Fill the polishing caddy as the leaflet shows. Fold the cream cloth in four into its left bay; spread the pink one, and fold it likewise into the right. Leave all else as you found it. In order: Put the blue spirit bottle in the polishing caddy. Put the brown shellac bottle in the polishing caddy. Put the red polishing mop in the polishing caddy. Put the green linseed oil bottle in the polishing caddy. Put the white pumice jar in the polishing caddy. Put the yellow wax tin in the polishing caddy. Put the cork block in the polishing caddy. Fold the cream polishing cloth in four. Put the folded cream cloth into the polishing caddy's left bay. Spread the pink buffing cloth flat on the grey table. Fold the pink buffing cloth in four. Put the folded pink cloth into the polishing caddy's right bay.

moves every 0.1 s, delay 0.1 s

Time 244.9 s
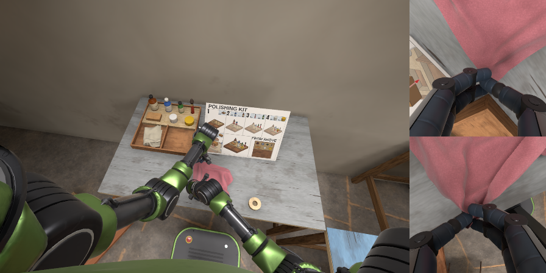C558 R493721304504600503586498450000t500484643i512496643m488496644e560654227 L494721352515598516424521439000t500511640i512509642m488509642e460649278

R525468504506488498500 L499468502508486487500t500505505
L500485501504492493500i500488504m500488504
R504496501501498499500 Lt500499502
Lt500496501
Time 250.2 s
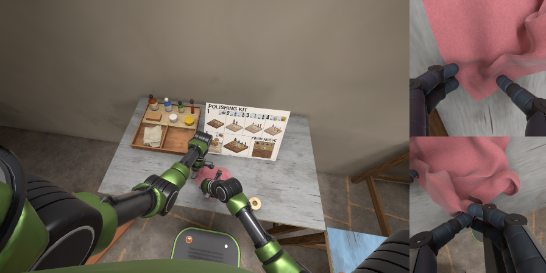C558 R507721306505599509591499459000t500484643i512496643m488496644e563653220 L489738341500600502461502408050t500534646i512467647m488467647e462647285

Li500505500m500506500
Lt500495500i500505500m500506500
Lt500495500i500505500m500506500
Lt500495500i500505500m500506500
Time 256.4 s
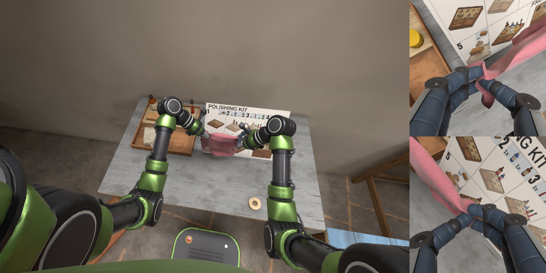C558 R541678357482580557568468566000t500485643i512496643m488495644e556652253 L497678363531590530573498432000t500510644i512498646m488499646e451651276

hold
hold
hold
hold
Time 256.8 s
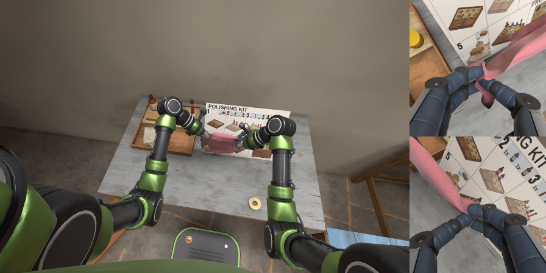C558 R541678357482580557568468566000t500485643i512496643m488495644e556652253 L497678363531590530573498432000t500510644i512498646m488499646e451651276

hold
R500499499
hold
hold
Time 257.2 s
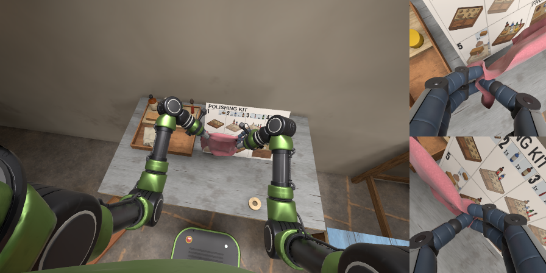C558 R541678357482580557568468566000t500485643i512496643m488495644e556652253 L497678363531590530573498432000t500510644i512498646m488499646e451651276

hold
Lm500526484
hold
hold
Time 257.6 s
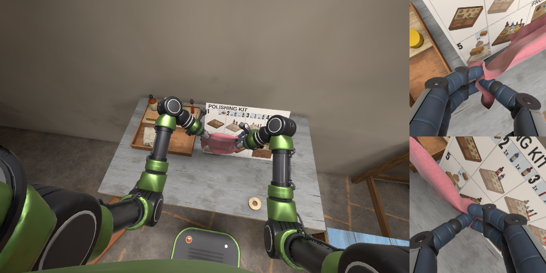C558 R541678357482580557568468566000t500485643i512496643m488495644e557652253 L497678363531590530573498432000t500510644i512498646m488499646e451651276

hold
hold
hold
hold
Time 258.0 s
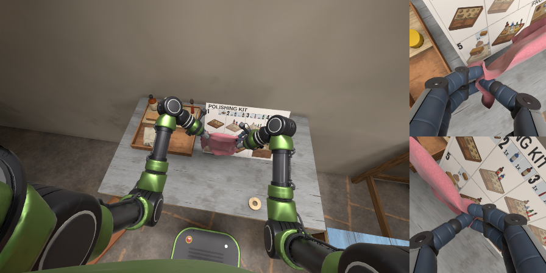C558 R541678357482580557568468566000t500485643i512496643m488495644e557652253 L497678363531590530573498432000t500510644i512498646m488499646e451651276

hold
hold
hold
hold
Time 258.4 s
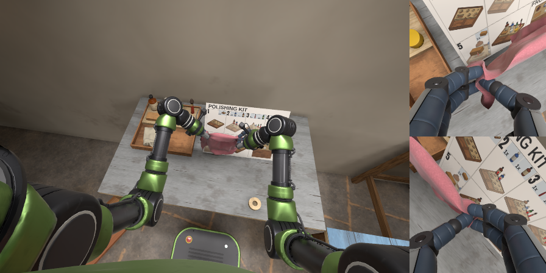C558 R541678357482580557568468566000t500485643i512496643m488495644e557652253 L497678363531590530573498432000t500510644i512498646m488499646e451651276

hold
hold
hold
hold
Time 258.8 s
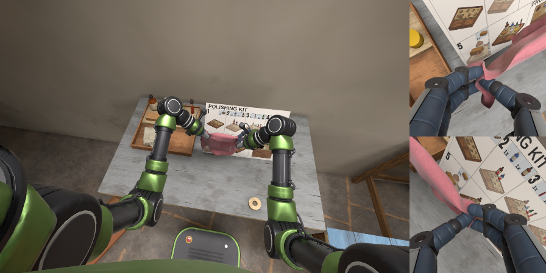C558 R541678357482580557568468566000t500485643i512496643m488495644e557652253 L497678363531590530573498432000t500510644i512498646m488499646e451651276

hold
hold
hold
hold
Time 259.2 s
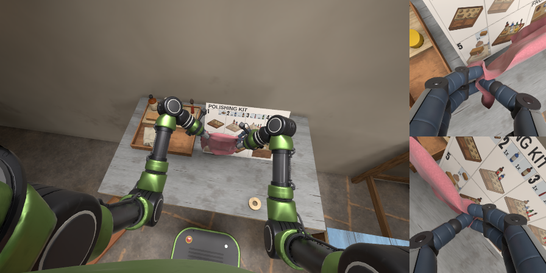C558 R541678357482580557568468566000t500485643i512496643m488495644e557652253 L497678363531590530573498432000t500510644i512498646m488499646e451651276

hold
hold
hold
hold
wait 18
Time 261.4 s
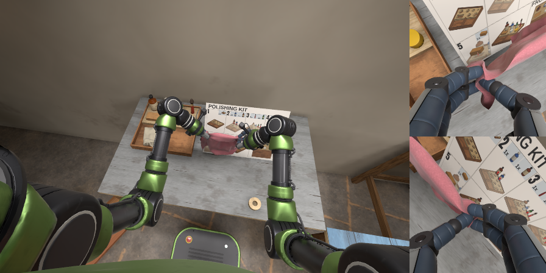C558 R541678357482580557568468566000t500485643i512496643m488495644e557652253 L497678363531590530573498432000t500510644i512498646m488499646e451651276

hold
hold
hold
hold
hold
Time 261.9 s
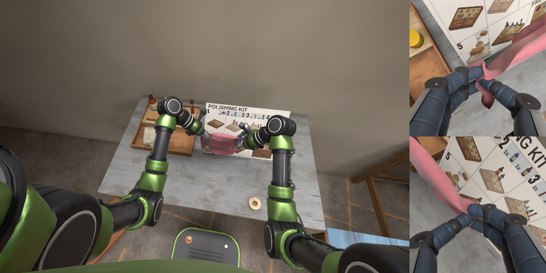C558 R541678357482580557568468566000t500485643i512496643m488495644e557652253 L497678363531590530573498432000t500510644i512498646m488499646e451651276

hold
hold
hold
hold
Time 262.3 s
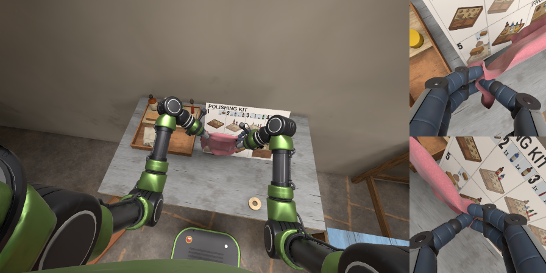C558 R541678357482580557568468566000t500485643i512496643m488495644e557652253 L497678363531590530573498432000t500510644i512498646m488499646e451651276

hold
hold
hold
hold
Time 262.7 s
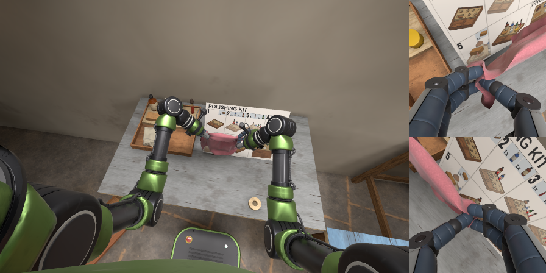C558 R541678357482580557568468566000t500485643i512496643m488495644e557652253 L497678363531590530573498432000t500510644i512498646m488499646e451651276

hold
hold
hold
hold
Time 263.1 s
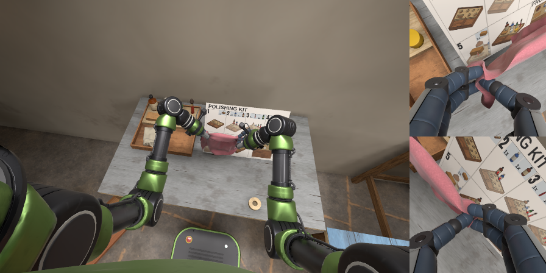C558 R541678357482580557568468566000t500485643i512496643m488495644e557652253 L497678363531590530573498432000t500510644i512498646m488499646e451651276

hold
hold
hold
hold
hold
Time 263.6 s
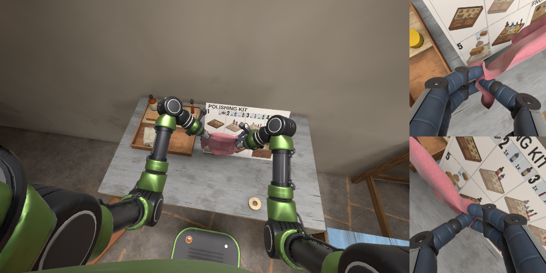C558 R541678357482580557568468566000t500485643i512496643m488495644e557652253 L497678363531590530573498432000t500510644i512498646m488499646e451651276

hold
hold
hold
hold
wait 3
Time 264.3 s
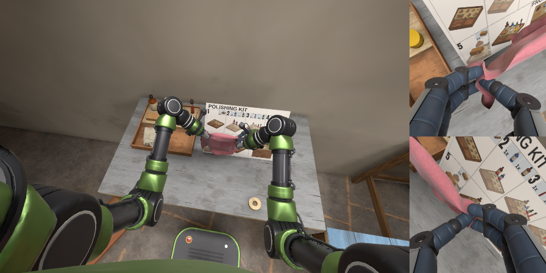C558 R541678357482580557568468566000t500485643i512496643m488495644e557652253 L497678363531590530573498432000t500510644i512498646m488499646e451651276

hold
hold
hold
hold
hold
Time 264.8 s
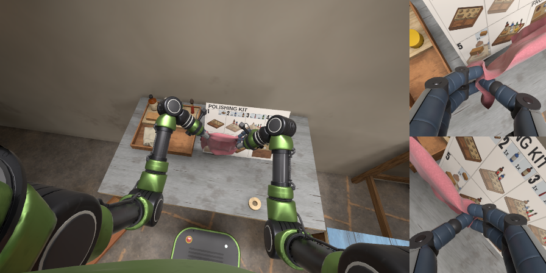C558 R541678357482580557568468566000t500485643i512496643m488495644e557652253 L497678363531590530573498432000t500510644i512498646m488499646e451651276

hold
hold
hold
hold
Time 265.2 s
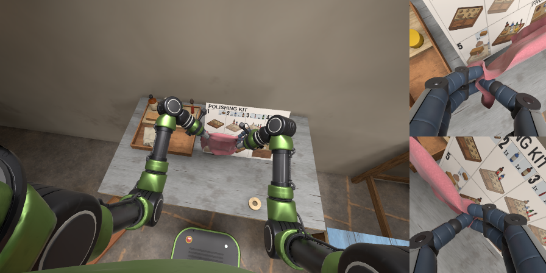C558 R541678357482580557568468566000t500485643i512496643m488495644e557652253 L497678363531590530573498432000t500510644i512498646m488499646e451651276

hold
hold
hold
hold
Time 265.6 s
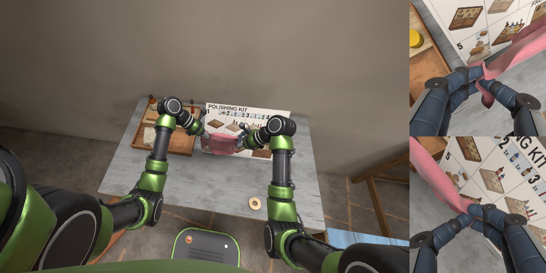C558 R541678357482580557568468566000t500485643i512496643m488495644e557652253 L497678363531590530573498432000t500510644i512498646m488499646e451651276

hold
hold
hold
hold
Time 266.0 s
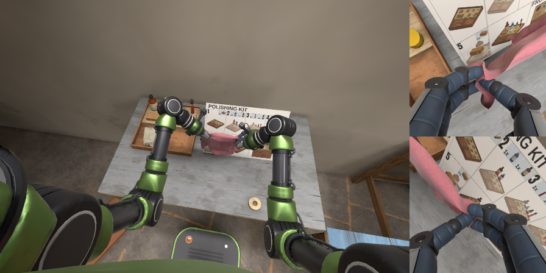C558 R541678357482580557568468566000t500485643i512496643m488495644e557652253 L497678363531590530573498432000t500510644i512498646m488499646e451651276

hold
hold
hold
hold
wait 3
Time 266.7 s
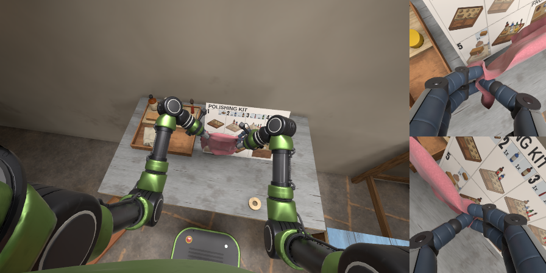C558 R541678357482580557568468566000t500485643i512496643m488495644e557652253 L497678363531590530573498432000t500510644i512498646m488499646e451651276

hold
hold
hold
hold
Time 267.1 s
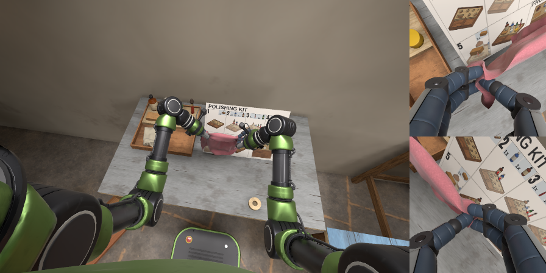C558 R541678357482580557568468566000t500485643i512496643m488495644e557652253 L497678363531590530573498432000t500510644i512498646m488499646e451651276

hold
hold
hold
hold
hold
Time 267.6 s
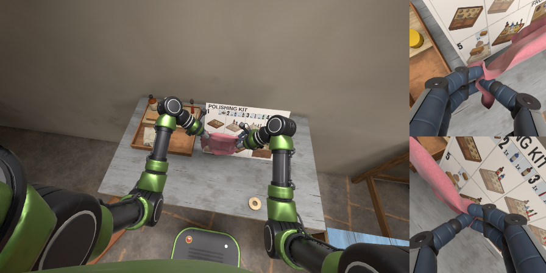C558 R541678357482580557568468566000t500485643i512496643m488495644e557652253 L497678363531590530573498432000t500510644i512498646m488499646e451651276

hold
hold
hold
R500510495496501503500 L498510495500502501500
R500520490493503505500 L497520490501505501500
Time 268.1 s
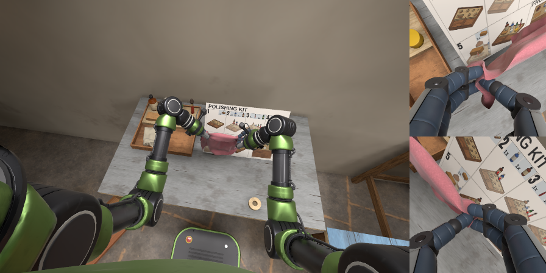C558 R541678357482580557568468566000t500485643i512496643m488495644e557652253 L497678363531590530573498432000t500510644i512498646m488499646e451651276

R500529483491503506500 L495530482501507502500
R499532477491502504500 L494533477501507502500
R497534471492499500500 L494534470499506503500
R495534466494496497500 L494533466498505503500
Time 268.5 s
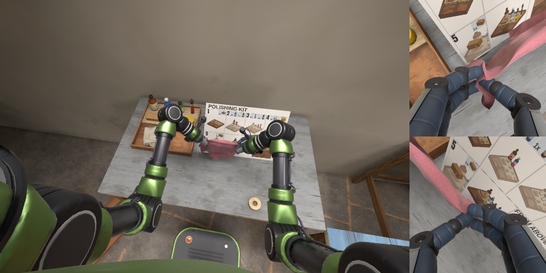C558 R541687352479584550572479566000t500485643i512496643m488495644e557653251 L495687358531591528568500427000t500510644i512498646m488499646e450652271

R494534464495494495500 L494533463498504503500
R493534462496493495500 L494533463497504502500
R494533462496493494500 L494533463497504502500
R494533462495494495500 L494533463497504503500
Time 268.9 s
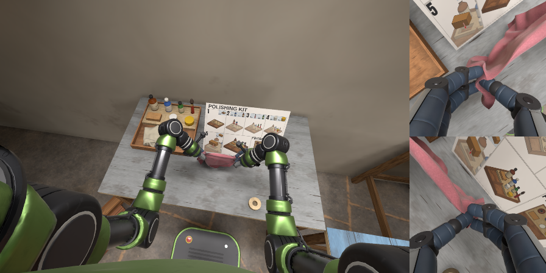C558 R539699340480588543567480572000t500485643i512496643m488495644e556654243 L493699346530592524564500423000t500510644i512498646m488499646e448654261

R494532463495495495500 L494532462497503503500
R494531464494496496500 L494531463498502503500
R494529464494497497500 L494530463498501503500
R494528464494498498500 L495528464498501503500
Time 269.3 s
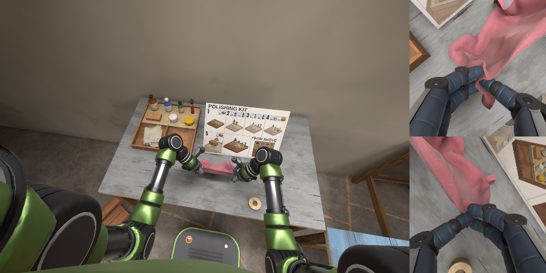C558 R537711327483591537561481577000t500485643i512496643m488495644e555655234 L491711333527594520561499421000t500510644i512498646m488499646e446655251

R494527464493498499500 L495527464497501503500
R494527464493499499500 L494527464
R494527465493499499500 L494527464498500503500
R494527465493499499500 L494527465498500503500
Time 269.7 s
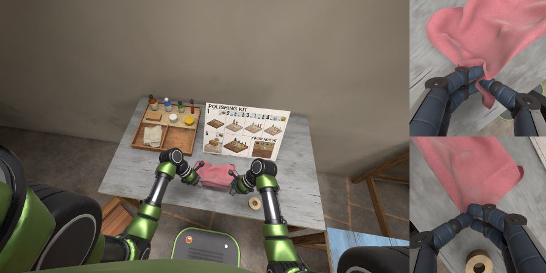C558 R535721315484594529559486580000t500485643i512496643m488495644e555655227 L489721321524595517560499420000t500510644i512498646m488499646e444654243

R495527470494499500500 L495526470
R496526475496500500500 L496526475499500501500
R497524482 L497524482
R498521487 L498521487
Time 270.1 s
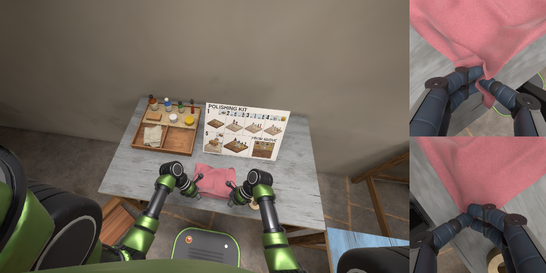C558 R533731304484596522558491581000t500485643i512496643m488495644e555654223 L487731310522596515560499420000t500510644i512498646m488499646e442654236

R499514492 L499514492
hold
hold
R500500499
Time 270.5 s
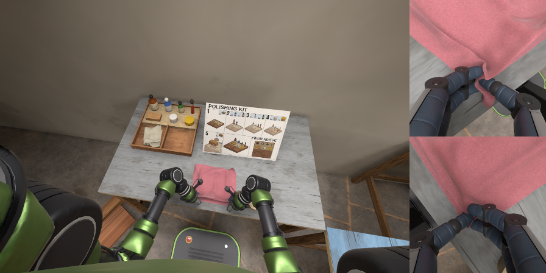C558 R533737300484596521558492581000t500485643i512496643m488495644e556654221 L487737307522596515560499420000t500510644i512498646m488499646e441653235

hold
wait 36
R500487500501500500500 L500488500
R501474501502500501500 L500474501501500499500
R501460501503500502500 L500460501502500498500
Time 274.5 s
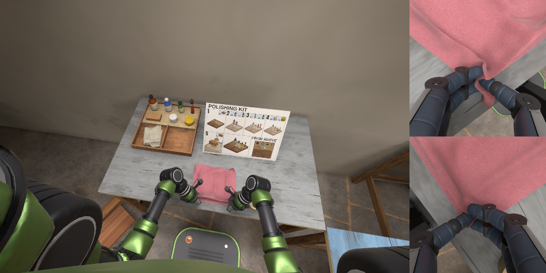C558 R533736300484596521558492581000t500485643i512496643m488495644e556654221 L487736307522596515560499420000t500510644i512498646m488499646e441653234

R501453501504500502500 L500453501503500497500
R501449503504500502500 L500449503503499496500
R501448506505501502500 L500448506503499496500
R502449510507502501500 L501448511503498496500
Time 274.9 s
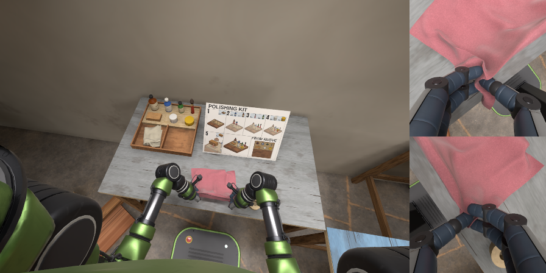C558 R533720302482595526559489580000t500485643i512496643m488495644e555653216 L487721308525595518560499420000t500510644i512498646m488499646e440652230

R502450515509502500500 L502450516503497496500
R503451519511503499500 L503452520503495496500
R503453523512504499500 L504453523503494496500
R504454524512505499500 L504454525503493495500
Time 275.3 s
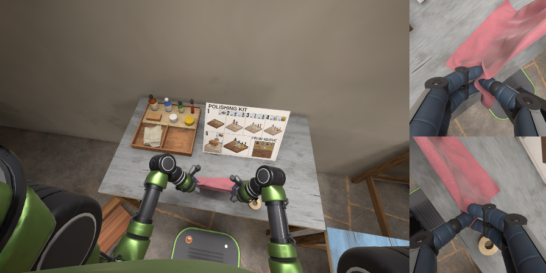C558 R534703307483592535561482577000t500485643i512496643m488495644e555653215 L488703313529593522563499422000t500510644i512498646m488499646e441652230

R504455526513505498500 L504455526503493495500
R504456527513505498500 L504456527503494495500
R504458528513504498500 L505457529503494496500
R505464531511504499500 L505463532502495497500
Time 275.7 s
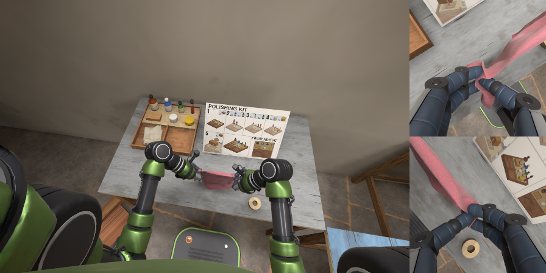C558 R535686316487586550565469570000t500485643i512496643m488495644e555653217 L489687322532591528569498428000t500510644i512498645m488499646e443654236

R505471534509503499500 L506471535501496497500
R506481536506502499500 L506481537501497498500
R506488537 L506488538
R506494538502501500500 L506494538
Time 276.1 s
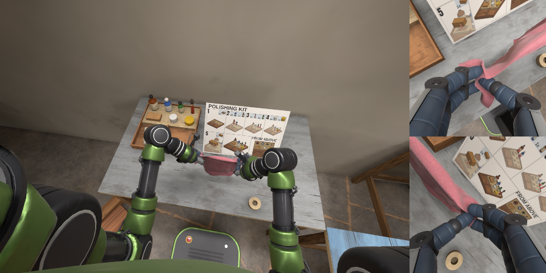C558 R537676328490580560567461563000t500485643i512496643m488495644e555654226 L491676334533589531573497431000t500510644i512498645m488499646e446655249

R506498537500501501500 L506498537
R506501534499501503500 L506501534501501501500
R506503531498501504500 L505502531501502501500
R505504527497501505500 L505503527501502501500
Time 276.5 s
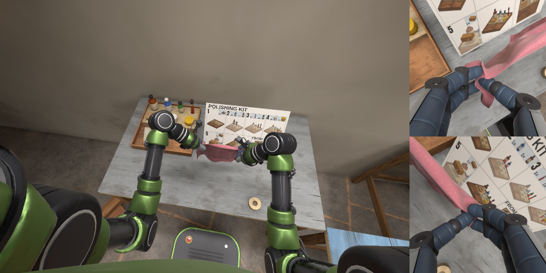C558 R540675343490580560568462562000t500485643i512496643m488495644e555654241 L494675349533589532573497431000t500510644i512498645m488499646e448654264

R504504525497501506500 L504504524501503502500
R504505523496501507500 L504505522501503502500
R504505522496501507500 L503506521501503503500
R504506520495501508500 L503506520501503503500
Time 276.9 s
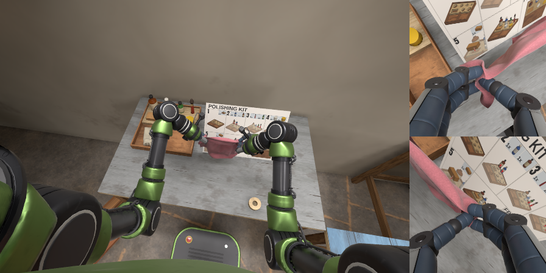C558 R541676351485581557571469563000t500485643i512496643m488495644e556653249 L495676357533589531570499429000t500510644i512498645m488499646e450652271

R504505518495501507500 L503506518501503502500
R503503512497501505500 L502504512500503501500
hold
hold
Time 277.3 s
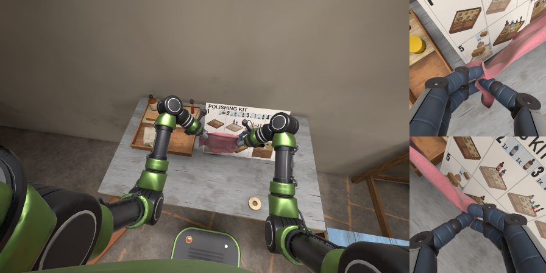C558 R542678358479583552574479564000t500485643i512496643m488495644e557652257 L496679364531590531568501426000t500510644i512498645m488499646e451651277

R500499498
hold
L500499499
hold
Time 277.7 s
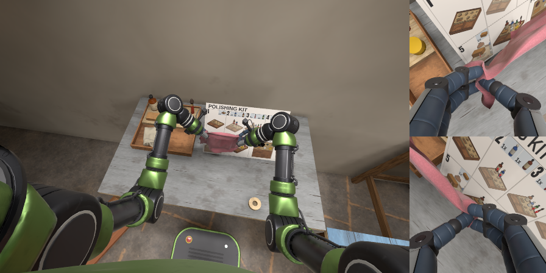C558 R542678358478582552574479563000t500485643i512496643m488495644e558652257 L496679364532590530567501426000t500510644i512498645m488499646e451650278

hold
hold
hold
hold
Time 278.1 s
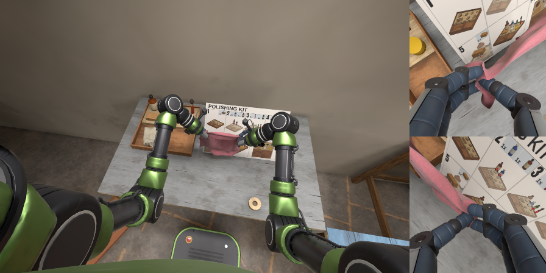C558 R542679358478582552574479563000t500485643i512496643m488495644e558652257 L496679364531590530567501426000t500510644i512498645m488499646e451650278

hold
hold
hold
hold
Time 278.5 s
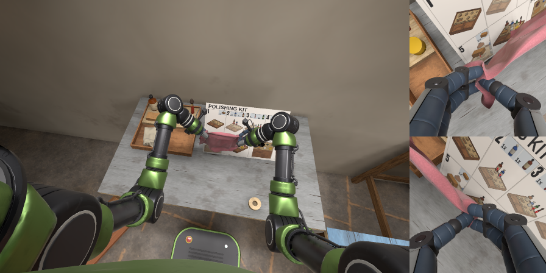C558 R542679358478582552574479563000t500485643i512496643m488495644e558652257 L496679364532590530567501426000t500510644i512498645m488499646e451650278

hold
hold
hold
hold
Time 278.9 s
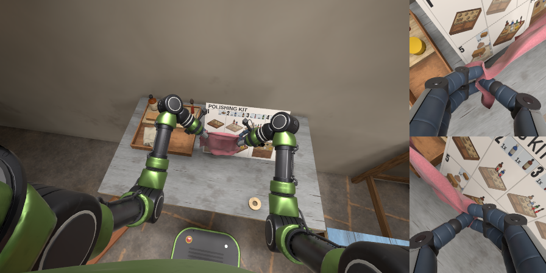C558 R542679358478582552574479563000t500485643i512496643m488495644e558652257 L496679364531590530567501426000t500510644i512498645m488499646e451650278

hold
hold
hold
hold
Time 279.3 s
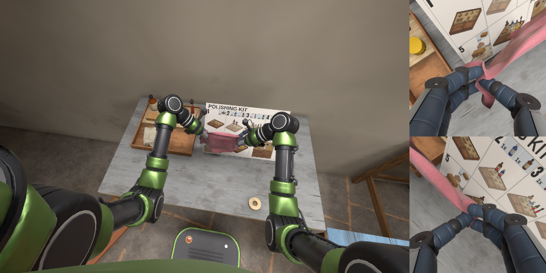C558 R542679358478582552574479563000t500485643i512496643m488495644e558652257 L496679364531590530567501426000t500510644i512498645m488499646e451650278

hold
hold
hold
hold
